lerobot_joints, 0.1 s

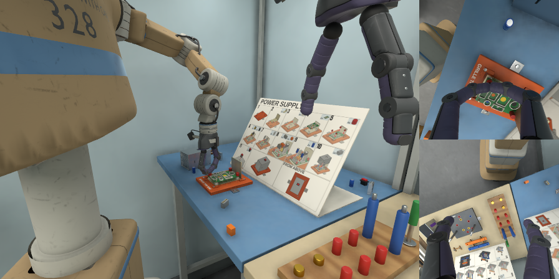R joints 124 7 -116 93 -67 32 85, 393 -114 309, 0 0 -100, 0 100 0, 126, tips 0 -74 146, 0 74 147. L joints 77 55 -118 114 -57 -22 17, 269 350 34, 0 0 -100, 60 80 0, 0, tips 0 8 129, 0 -5 130. Torso joints 639. Base. Camera 238 -349 350, 5 96 -27, 100 -6 -3
{"right_j1.pos": 124.0, "right_j2.pos": 6.6, "right_j3.pos": -115.8, "right_j4.pos": 92.8, "right_j5.pos": -67.0, "right_j6.pos": 32.5, "right_j7.pos": 85.1, "right_grip.pos": 100, "right_thumb_x.pos": 0.0, "right_thumb_y.pos": -74.4, "right_thumb_z.pos": 146.1, "right_index_x.pos": 0.0, "right_index_y.pos": 73.6, "right_index_z.pos": 146.7, "left_j1.pos": 77.2, "left_j2.pos": 55.5, "left_j3.pos": -117.6, "left_j4.pos": 114.0, "left_j5.pos": -56.5, "left_j6.pos": -21.9, "left_j7.pos": 17.0, "left_grip.pos": 0, "left_thumb_x.pos": 0.0, "left_thumb_y.pos": 7.7, "left_thumb_z.pos": 129.2, "left_index_x.pos": 0.0, "left_index_y.pos": -4.6, "left_index_z.pos": 129.7, "t1.pos": 639.5, "forward.pos": 0.0, "left.pos": 0.0, "turn_left.pos": 0.0}

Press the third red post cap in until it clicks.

{"right_j1.pos": 124.0, "right_j2.pos": 6.4, "right_j3.pos": -115.9, "right_j4.pos": 92.5, "right_j5.pos": -67.0, "right_j6.pos": 32.6, "right_j7.pos": 85.0, "right_grip.pos": 100, "right_thumb_x.pos": 0.0, "right_thumb_y.pos": -74.4, "right_thumb_z.pos": 146.1, "right_index_x.pos": 0.0, "right_index_y.pos": 73.6, "right_index_z.pos": 146.8, "left_j1.pos": 75.6, "left_j2.pos": 54.9, "left_j3.pos": -117.8, "left_j4.pos": 112.5, "left_j5.pos": -54.9, "left_j6.pos": -22.4, "left_j7.pos": 15.7, "left_grip.pos": 0, "left_thumb_x.pos": 0.0, "left_thumb_y.pos": 1.7, "left_thumb_z.pos": 126.2, "left_index_x.pos": 0.0, "left_index_y.pos": 5.4, "left_index_z.pos": 124.7, "t1.pos": 639.3, "forward.pos": -0.1, "left.pos": 0.0, "turn_left.pos": 0.0}
